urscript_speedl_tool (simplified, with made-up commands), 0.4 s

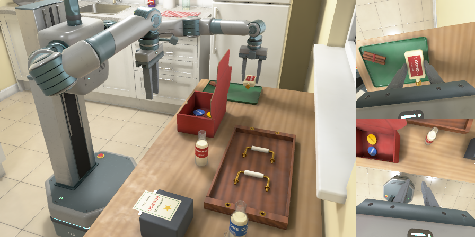R -99 483 1012, 0 100 1, -34 1 -94, 40. L 356 634 1469, 0 100 0, 94 0 -34, 57. Base. Camera 714, -1 50 86, 100 1 0

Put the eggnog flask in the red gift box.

right: speedl(in_tool([0.000, 0.000, 0.000, 0.00, 0.00, 0.00]), a=5)
right: rq_move(175)
left: speedl(in_tool([-0.010, -0.014, -0.005, 0.01, 0.00, -0.08]), a=5)
left: rq_move(156)
set_base([0.000, 0.000, 0.000])
